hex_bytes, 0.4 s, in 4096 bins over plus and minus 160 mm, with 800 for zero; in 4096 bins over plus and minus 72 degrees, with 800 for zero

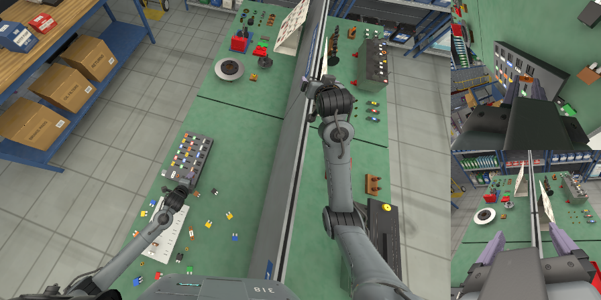R 343 461 450, 23 49 84, 97 -9 -22, 94. L -185 861 179, 16 71 69, -21 71 -68, 28. Base. Camera 973, 0 93 36, 100 0 0

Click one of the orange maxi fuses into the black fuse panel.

8008008008008008000006C9574A8C7A981139CFFF800800800
